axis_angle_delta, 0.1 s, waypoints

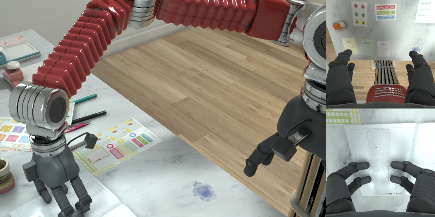R 668 -290 752, 0 5 -100, -3 100 5, 42, tips 18 -30 130, 18 28 130, -18 29 130, -18 -29 130. L 471 71 956, 0 0 -100, 0 -100 0, 126, tips 18 74 147, 18 -74 147, -18 -74 147, -18 74 147. Camera 850 235 1352, -52 -63 -57, -77 64 0

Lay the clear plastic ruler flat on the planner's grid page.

right position: 0.0 0.0 1.5; gripper: 4.8; thumb: 0.0 -0.2 0.0; index: 0.0 0.4 0.1; middle: 0.0 0.4 0.0; ring: 0.0 -0.3 0.0
left position: 0.0 0.0 0.0
